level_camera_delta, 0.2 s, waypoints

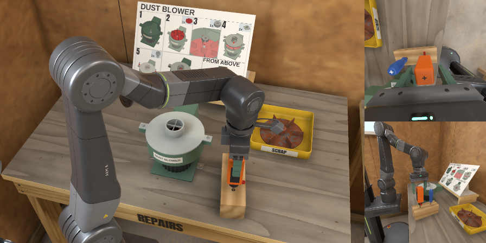R 124 797 651, 0 100 0, -11 0 -99, 68. Base. Camera 997, -2 70 71, 100 3 0

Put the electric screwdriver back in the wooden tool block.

R498461499500500500500 B500500500
